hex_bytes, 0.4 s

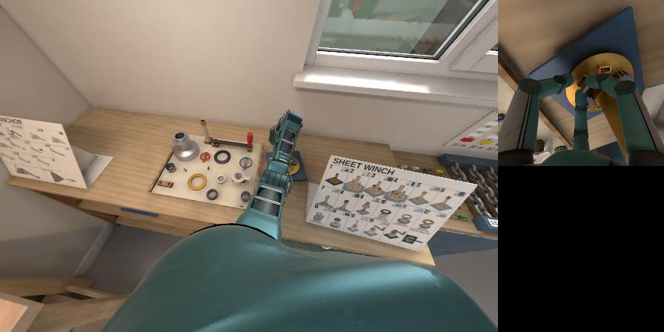R 157 653 517, 17 98 -10, 55 -18 -82, 18, tips 0 -21 152, 14 8 152, -13 7 152. Base. Camera 704, 0 83 56, 100 0 0

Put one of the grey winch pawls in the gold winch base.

80E814809800800800FB0800800800800800800800800800800800800
